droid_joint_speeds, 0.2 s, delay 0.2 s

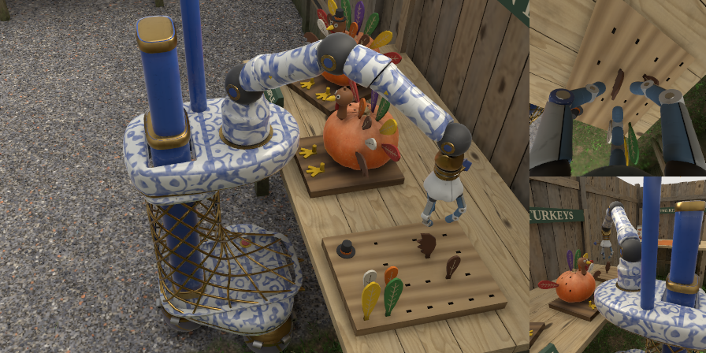R joints 49 49 3 68 1 61 42, 468 -431 185, 7 1 -100, 0 -100 -1, 41, tips 0 -29 146, 25 15 147, -25 14 146. Torso joints 515. Base. Camera -174 -1303 1230, 16 72 -68, 98 -21 0

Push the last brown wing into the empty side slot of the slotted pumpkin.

[0.00, 0.05, 0.00, -0.02, 0.00, -0.03, -0.01, 0.71, 0.000, 0.000, 0.000, 0.000, 0.000, 0.000, 0.000, 0.000, 0.000, 0.000, 0.000, 0.000, 0.00]
